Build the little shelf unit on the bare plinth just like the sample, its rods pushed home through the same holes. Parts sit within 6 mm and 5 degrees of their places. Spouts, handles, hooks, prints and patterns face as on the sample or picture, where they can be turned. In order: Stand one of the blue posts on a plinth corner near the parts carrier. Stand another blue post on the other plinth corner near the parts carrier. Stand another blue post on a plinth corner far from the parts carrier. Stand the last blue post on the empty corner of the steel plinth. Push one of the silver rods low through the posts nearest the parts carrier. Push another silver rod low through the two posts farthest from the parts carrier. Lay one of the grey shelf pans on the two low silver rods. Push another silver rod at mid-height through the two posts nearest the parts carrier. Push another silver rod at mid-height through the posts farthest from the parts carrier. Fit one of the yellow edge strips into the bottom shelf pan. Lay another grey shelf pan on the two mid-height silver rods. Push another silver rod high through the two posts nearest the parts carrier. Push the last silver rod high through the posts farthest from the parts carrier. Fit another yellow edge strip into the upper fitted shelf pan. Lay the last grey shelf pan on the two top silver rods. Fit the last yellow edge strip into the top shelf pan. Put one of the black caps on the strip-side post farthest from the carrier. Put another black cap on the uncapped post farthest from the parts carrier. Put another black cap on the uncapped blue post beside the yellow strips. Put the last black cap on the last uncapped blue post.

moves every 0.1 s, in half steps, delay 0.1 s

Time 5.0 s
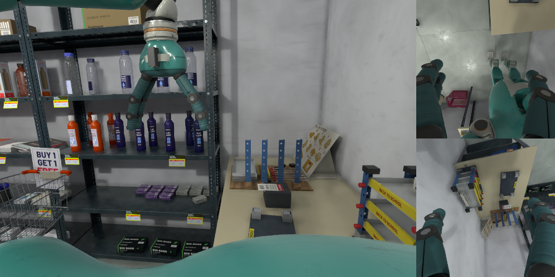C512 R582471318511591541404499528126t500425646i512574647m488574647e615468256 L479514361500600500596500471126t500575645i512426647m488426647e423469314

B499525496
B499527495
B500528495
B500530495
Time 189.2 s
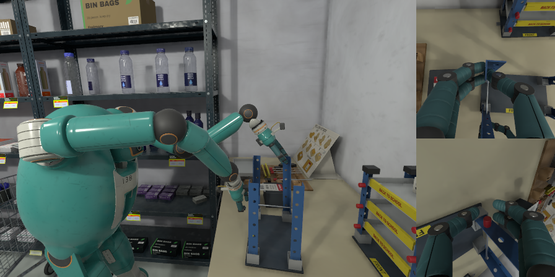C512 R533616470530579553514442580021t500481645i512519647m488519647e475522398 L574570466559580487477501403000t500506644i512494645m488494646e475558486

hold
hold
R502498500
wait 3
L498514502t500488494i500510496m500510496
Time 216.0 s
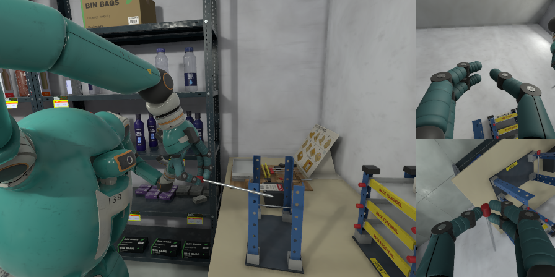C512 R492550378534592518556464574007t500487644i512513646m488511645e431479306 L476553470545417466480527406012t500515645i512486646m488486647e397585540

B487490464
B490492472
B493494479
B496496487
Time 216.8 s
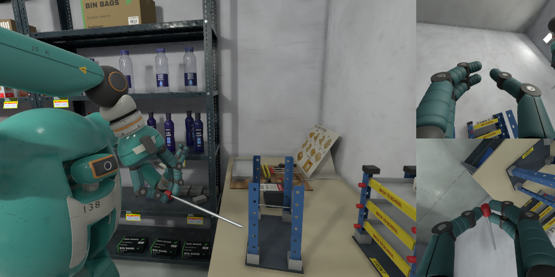C512 R478550362536592513566465566007t500488644i512513646m488511646e409479299 L474553455540417460467527410012t500515645i512486646m488486647e406585535

hold
R498514512502498498500 Lt500502500i500498500m500498500
R499532528504494498500
R497554546508492496500
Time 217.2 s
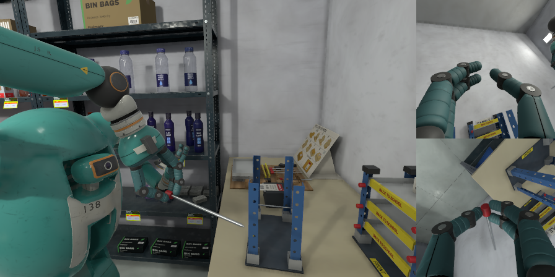C512 R478552363537592515565463567007t500488644i512513646m488511646e411480299 L474552455540417460467527410014t500516645i512485646m488485647e406585535

R495568558510490492500
R496578566510486492500t500511495m500495498
R496580570512486492500t500512494i500488495m500493497e563526526
R496582570512486492500t500514494i500487495m500492497
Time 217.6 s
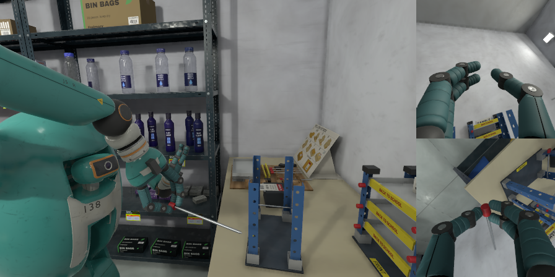C512 R477567377539589524557456569007t500488644i512513646m488511646e422485304 L474553455540417460467527410016t500517645i512484646m488484647e406585535

R494582570512486492500t500515493
R494582570512486492500i500486494m500492497
R496582570512486492500 L502498498
R498580570512486490500 L514494490506496502500
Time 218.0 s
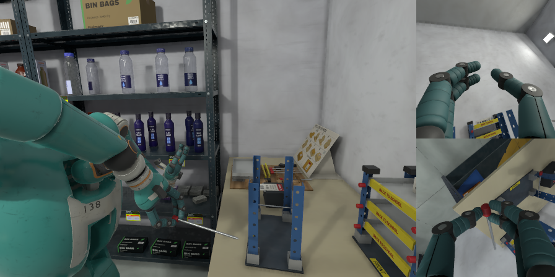C512 R475583391540585535548448570006t500488644i512513646m488511646e434496308 L474553455540417460467527410016t500517645i512484646m488484647e406585535

R496582570512486490500 L527486479512490504500
R496584570512486490500 L547474465518484506500
R498582568512486492500e533614529 L567466450526478507500
R496578566512486492500e523606533 L583462440536474511500
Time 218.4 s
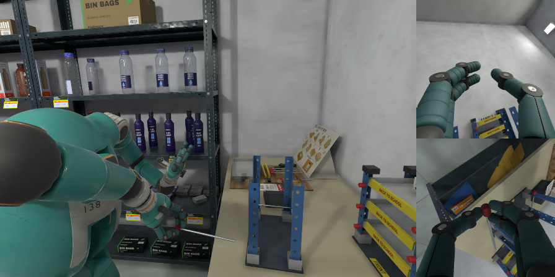C512 R474603409541577548536438569006t500488644i512513646m488511646e447526314 L483549449547423456474536410016t500517645i512484646m488484647e410589531

R497570558510488492500 L590462436540472511500
R507548536506492494500 L582466438540474509500
R518522512 L569474444538480509500
R522508501t500513494i500487495m500493497 L563476448536482507500
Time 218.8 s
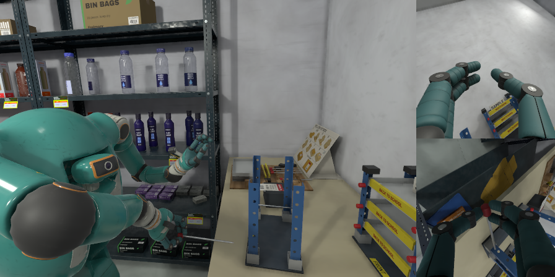C512 R475615419541573555528432568006t500488644i512513646m488511646e449540319 L501542436561441447488559420016t500517645i512484646m488484647e415604511

R514504500502500500500t500510496i500490496m500496498 L575480442544480507500e548560325
L590484434556478509500
R502500498 L602488429566478510500
L606492427574478512500
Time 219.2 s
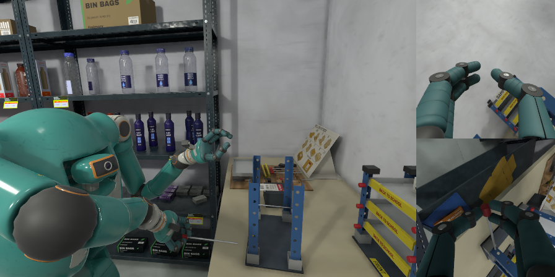C512 R477616419541572556528431567007t500488645i512513646m488511646e449540319 L519538423572465440494583445016t500517645i512484646m488484647e434610480

L604500431580482510500
L600506435586488510500
L591514444588496510500
L579520452588502512500e624378497
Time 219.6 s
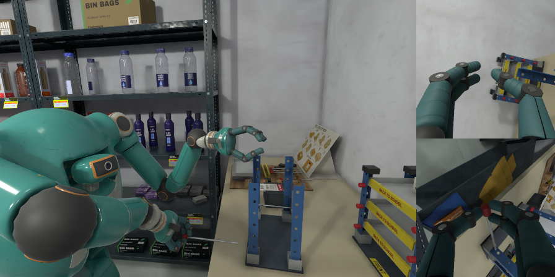C512 R477616419541572556528432567007t500488645i512513646m488511646e449540319 L541540408579508440490600501016t500517645i512484646m488484647e467591476

L567526460586510514500e604374489
L557526467584518514500e586372482
R500500500 L547528477584524516500
L538526483581530520500
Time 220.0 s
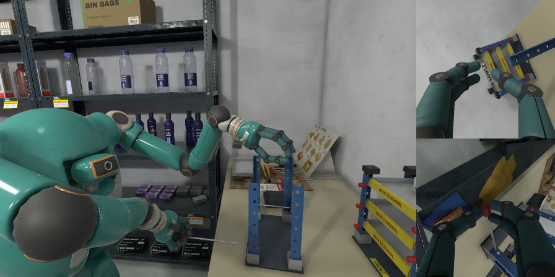C512 R477616419541572556528432567007t500488645i512513646m488511646e449540319 L555547400571552452484578561016t500517645i512484646m488484647e486564472

L528526487575536524500
L520524490571540526500
L512518496561540526500
L506512498551538527500
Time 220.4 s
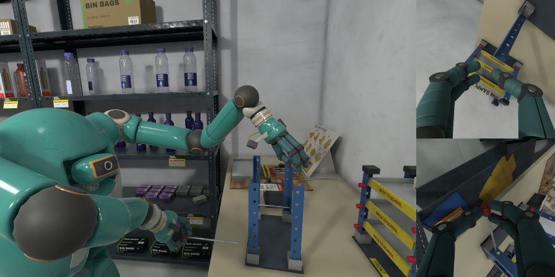C512 R477616419541572556528432567007t500488645i512513646m488511646e449540319 L560553398547584474497531595016t500517645i512484646m488484647e492540460

L502510500543534525500
L500508500535530523500
L500506502526526519500
L500504502516514510500
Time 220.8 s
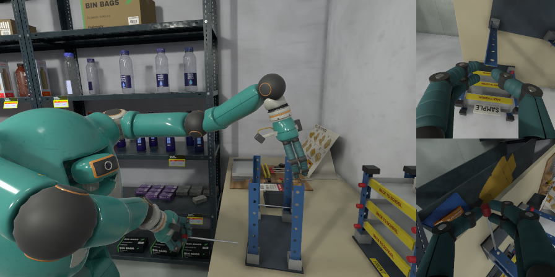C512 R477616419541572556528432567007t500488645i512513646m488511646e449540319 L560555398527596490516506599016t500517645i512484646m488484647e490526448

L500502502506504504500
hold
hold
hold
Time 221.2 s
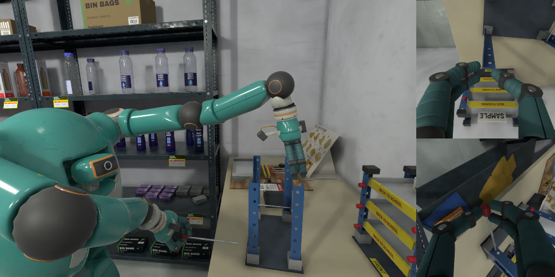C512 R477616419541572556528432567007t500488645i512513646m488511646e449540319 L560556398522598495522500597016t500517645i512484646m488484647e488520441

hold
L504512496
L506526494
L506534492
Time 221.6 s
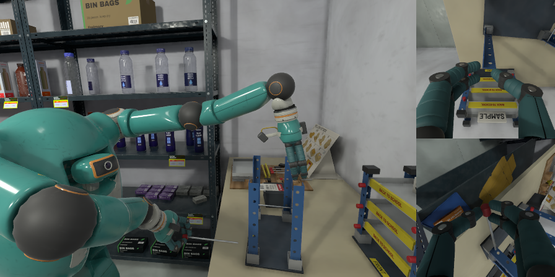C512 R477616419541572556528432567007t500488645i512513646m488511646e449540319 L560558397522597495522500598016t500517645i512484646m488484647e487520440

L506538494500500498500
L504538496
L502538498
L500532498
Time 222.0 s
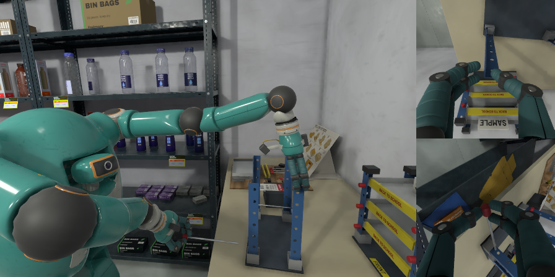C512 R477616419541572556528432567007t500488645i512513646m488511646e449540319 L561566396523597495522500598016t500517645i512484646m488484647e488526441

L500528500
L500516500
hold
hold
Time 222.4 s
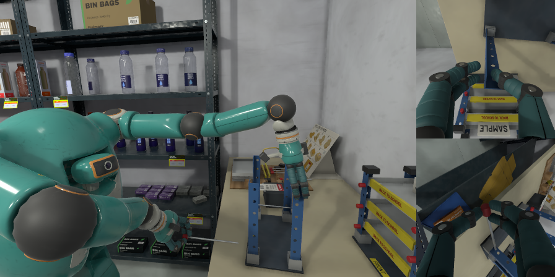C512 R477616419541572556528432567007t500488645i512513646m488511646e449540319 L561570396523597495522500598016t500517645i512484646m488484647e488529442

hold
Lt500496500i500505500m500505500
hold
Lt500496500m500505500
Lt500496500i500505500m500505500
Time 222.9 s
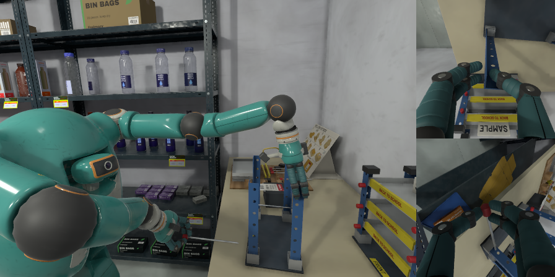C512 R477616419541572556528432567007t500488645i512513646m488511646e449540319 L561570396523597495522500598008t500514645i512488646m488488647e488529442

Lt500496500i500505500m500505500
Lt500496500i500505500m500505500
Lt500496500i500505500m500505500
Lt500496500i500504500m500504500
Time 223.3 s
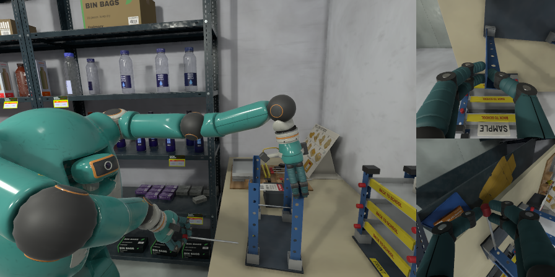C512 R477616419541572556528432567007t500488645i512513646m488511646e449540319 L561570396523597495522500598000t500510646i512493647m488493647e488529442

Lt500495498i500504498m500504498
L500500500t500486492i500511494m500512494
Lt500477486i500518490m500519489
Lt500476485i500519490m500520489
Lt500476485i500519490m500520489
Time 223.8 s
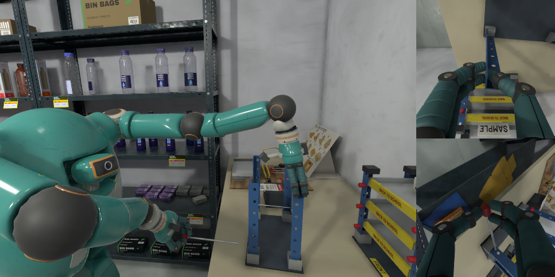C512 R477616419541572556528432567007t500488645i512513646m488511646e449540319 L561570396522597495522500598000t500508645i512494646m488494646e488529442

hold
hold
L492502502
L484504504
L486512504
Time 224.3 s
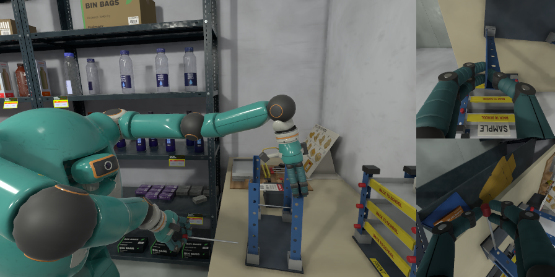C512 R477616419541572556528432567007t500488645i512513646m488511646e449540319 L560570396523597495522500598000t500507644i512494646m488494646e489532444

L490518504
Rt500511495m500496499
hold
hold
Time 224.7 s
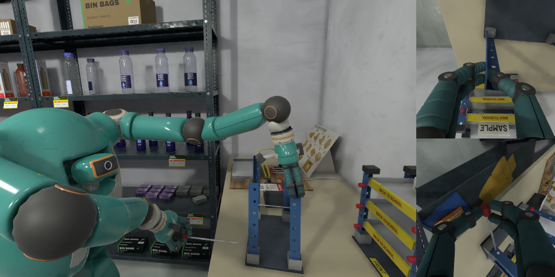C512 R477616419541572556528432567007t500488645i512513646m488511646e449540319 L559570397524597494522500597000t500507644i512494646m488494646e490533446

hold
R514494500500500498500
R526492499 L494516502
R530492499500500498500
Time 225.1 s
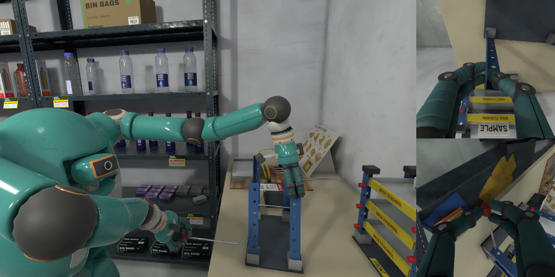C512 R479616419541572556528431567007t500488644i512513646m488511646e449539320 L559570397524597494522500597000t500507644i512494646m488494646e490533446

R528494497500502498500
R524498497
R522500497500500498500
R520498495
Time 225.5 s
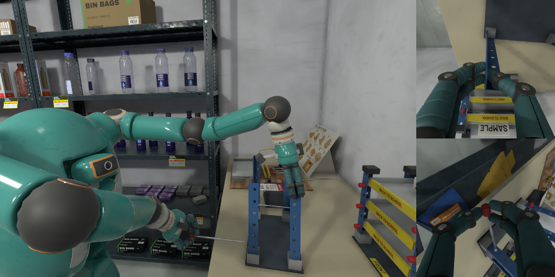C512 R485615419542571556528431567007t500488644i512513646m488511646e450538321 L559571397524597494522500597000t500507644i512494646m488494646e490533446

R518496496
hold
R508496498
Rt500513494i500488496m500494498
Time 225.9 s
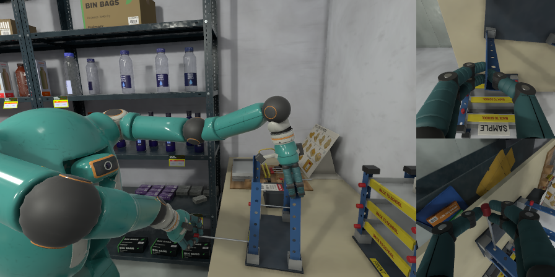C512 R487615419542571556527431567007t500488644i512513646m488511646e450536321 L559570397524597494522500597000t500507644i512494646m488494646e490534446

Rt500515493i500487495m500493497
Rt500518491i500484494m500490496
R512500496t500519490i500483493m500489496
R516500494t500520489i500482492
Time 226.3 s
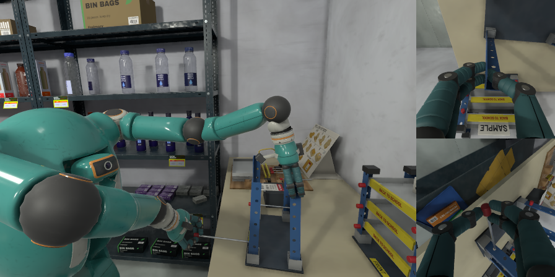C512 R487615419542571556527431567006t500488644i512513646m488510646e450536321 L559570397524597494522500597000t500507644i512494646m488494646e490534446

R520500491
R522498491i500481492 Lt500477487i500520490m500521489
R520498491
R516500494
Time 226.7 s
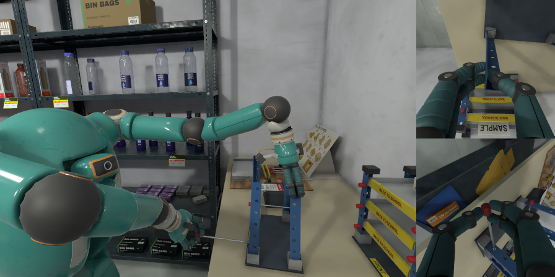C512 R489615418541571557527431567005t500489644i512513646m488509645e451535321 L559570397524597494522500597000t500507644i512495646m488494646e490534446

hold
hold
R526500491
R540500487e506482510
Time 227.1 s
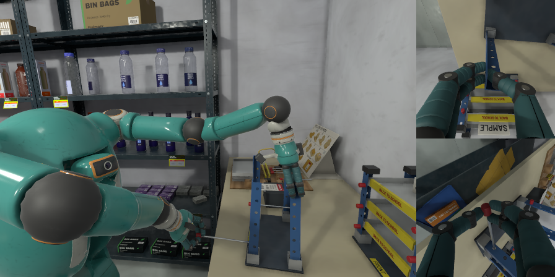C512 R489615418541571557527431567005t500489644i512513646m488509646e451535322 L559570397524597494522500597000t500507644i512495646m488494646e490534446

R552498485
R558500483
R562500482498504496500
R562500480
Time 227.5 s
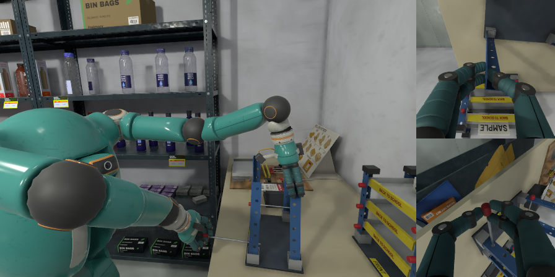C512 R497615416542571557527431567005t500489644i512513646m488509645e452531325 L559570397524597494522500597000t500507644i512495646m488494646e490534446

R562500480
R562500480500502496500
R560500482
R558500481
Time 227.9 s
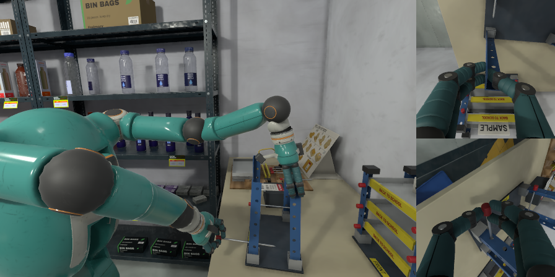C512 R507615414543571557527430567005t500489644i512513646m488509645e454528329 L559570397524597494522500597000t500507644i512495646m488494646e490534446

R554498483498502496500
R546498485
R530500489t500519491i500480491
R518498494
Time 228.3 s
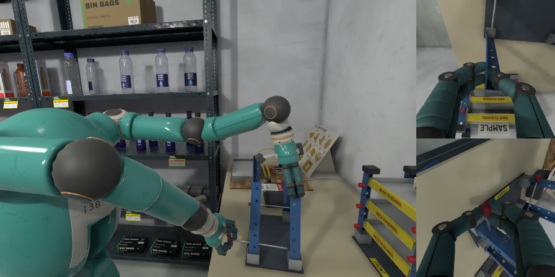C512 R515615412543570556526430567005t500489644i512513647m488509646e455526333 L559570397524597494522500597000t500507644i512495646m488494646e490534446

hold
hold
R518502492498502496500
R524502489498500492500
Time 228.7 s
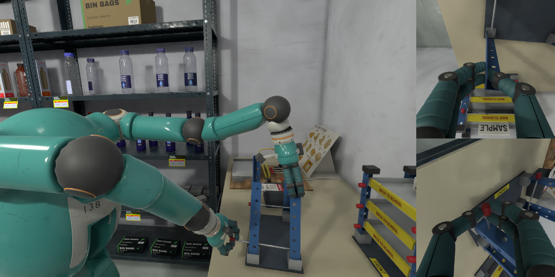C512 R516615412544570556526431567005t500489644i512513647m488509646e455526333 L559570397524597494522500597000t500507644i512495646m488494646e490534446

R528502489
R530500489498500496500
R532498489
R530498489
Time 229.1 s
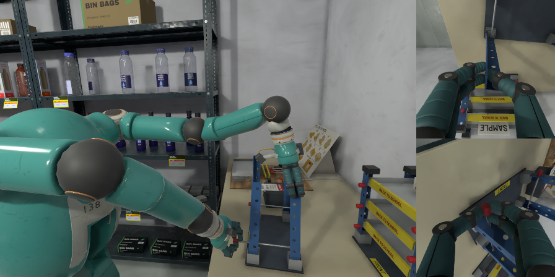C512 R519616411545570556523430568005t500489644i512513647m488509646e456526335 L559570397524597494522500597000t500507644i512495646m488494646e490534446

R530498489
R528498491
hold
R514498496
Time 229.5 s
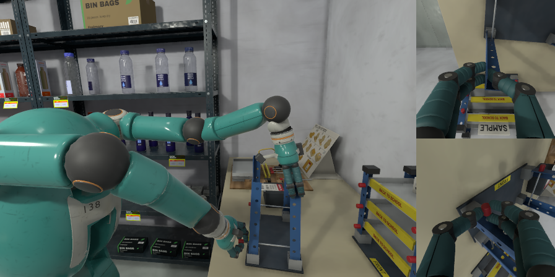C512 R523616410545570556523430568005t500489644i512513646m488509646e457525338 L559570397524597494522500597000t500507644i512495646m488494646e490534446

hold
hold
R508498496t500510496i500489496m500495498
R506498498t500501500i500499500m500499500
R504498500t500499500i500501500m500502500
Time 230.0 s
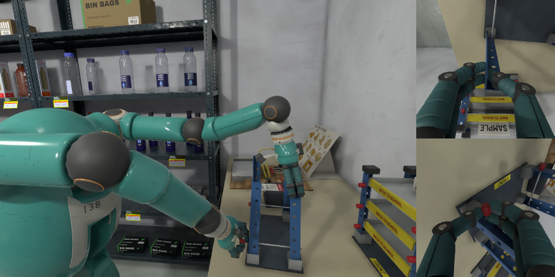C512 R523616410545570556523431568006t500488645i512514647m488509646e457525338 L559570397524597494522500597000t500507644i512495646m488494646e490534446

R502498500t500498500i500503500m500503500
R500498500500500498500t500497499i500504499m500505500
R498498500t500495500i500505500m500509501
R488500504t500494500i500503500m500510501
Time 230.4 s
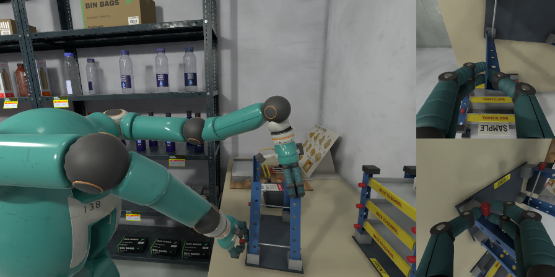C512 R523615410546569556523430568012t500485645i512516646m488511645e456525337 L559570397524597494522500597000t500507644i512495646m488494646e490534446

R476500509t500496501m500510501
R476492515m500504501
R489484520m500501500
R505482520m500498500
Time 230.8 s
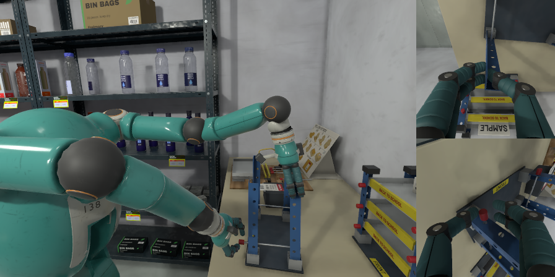C512 R519614412546569556522430568023t500480645i512519647m488521647e456526334 L559570397524597494522500597000t500507644i512495646m488494646e490534446

R514486516
R524490505
R532494497
R538496491
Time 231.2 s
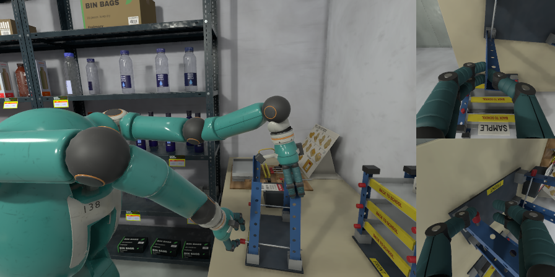C512 R522612414545570556523431568025t500477646i512519647m488519646e457522340 L559570397524597494522500597000t500507644i512495646m488494646e490534446

R536496491t500504499
R526496493t500505499
Rt500505499
Rt500506499
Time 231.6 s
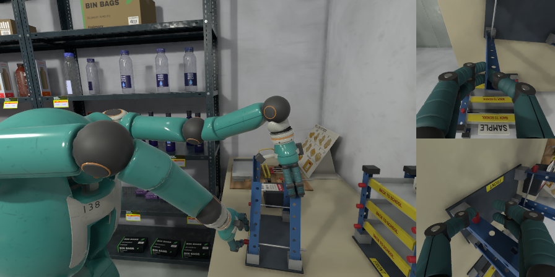C512 R523612414544570556524431568025t500477646i512519647m488519646e457521343 L559570397524597494522500598000t500507644i512495646m488494646e490534446

Rt500507499
hold
R512496498t500508499
R500498498
R490506494t500509498
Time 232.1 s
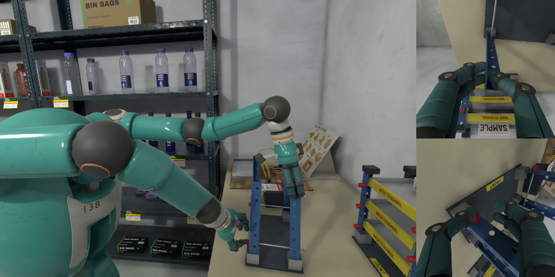C512 R523612414545570555524431568022t500479646i512519647m488519646e457522341 L559570397524597494522500597000t500507644i512495646m488494646e490534446

R480512491
R480516487t500504499
R486516486t500497500
R494510490t500495501
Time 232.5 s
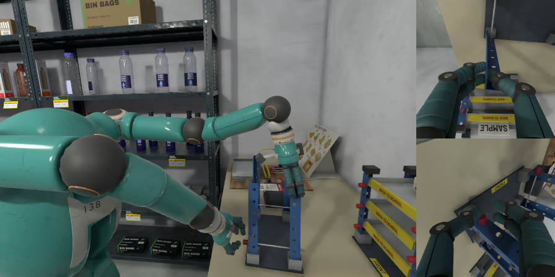C512 R520615411546569555523430568016t500485645i512519647m488519646e456527334 L559570397524597494522500597000t500507644i512495646m488494646e490534446

Rt500495501
hold
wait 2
L498510502t500483491i500515493m500516492
L500504502t500494498i500505498m500506498
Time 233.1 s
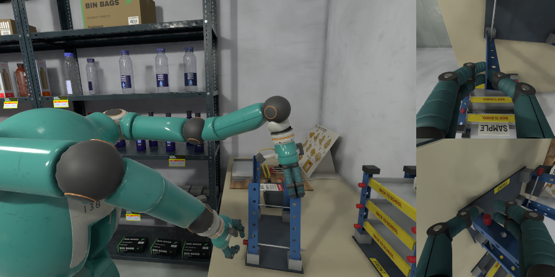C512 R519616411546569556522430568021t500480645i512519647m488519646e455527333 L559570397524597494522500597000t500507644i512495646m488494646e490533446

L502500500t500501500i500499500m500499500
L504494500t500502500i500498500m500498500
Lt500503500i500497500m500497500
Lt500503499i500496499m500496499
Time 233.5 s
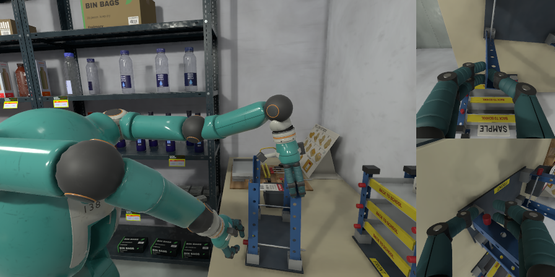C512 R519615411546569556522430568021t500480645i512519647m488519646e455527333 L559570397523597495522500598001t500510645i512493646m488492647e489531444

Lt500505500i500494500m500494500
Lt500504500
Li500496501
hold
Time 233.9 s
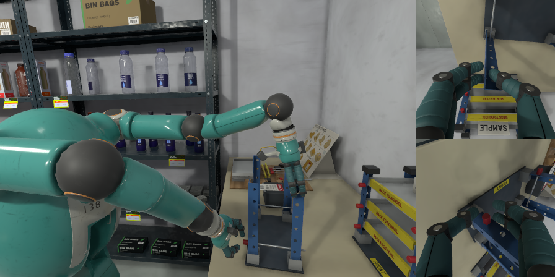C512 R519615411546569556522430568021t500480645i512519647m488519646e455527333 L559569397523597495522500598011t500515645i512487646m488487646e489531444

L500504500
hold
L500504500t500500501
hold
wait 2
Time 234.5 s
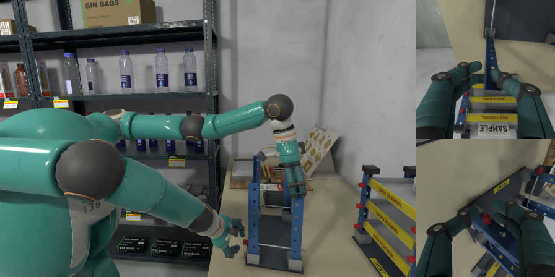C512 R519615411546569556522430568021t500480645i512519647m488519646e455527333 L559570397523597495522500598012t500515646i512486647m488486647e489531444

R482496504 L500484500
R464492509 L500464500498500500500
R458488509 L500446500492494494500
R464490509 L500446500486486490500
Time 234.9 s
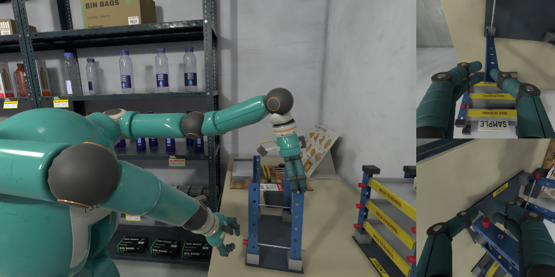C512 R513614412546569556522430568021t500480645i512519647m488519646e454528328 L560562397525597493520502598012t500515646i512486647m488486647e489528445

R480496507 L502462502476476485500
R492500502 L502482502465470479500
L500492502461466475500
L494484504449462473500
